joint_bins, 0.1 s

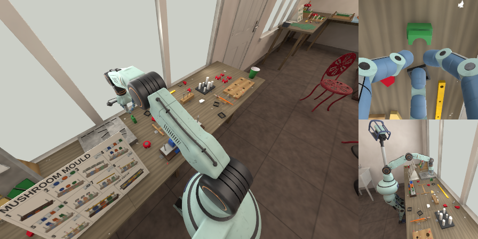R joints 1 55 51 0 68 32, 665 -16 128, 1 -1 -100, 84 -55 1, 14, tips 0 -15 147, 13 7 147, -13 8 147. Torso joints 298. Base. Camera 24 155 725, 44 -45 -78, -72 -70 0

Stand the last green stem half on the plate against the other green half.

128 129 128 128 127 128 32 128 125 128 131 130 128 125 130 128 128 128 128 128
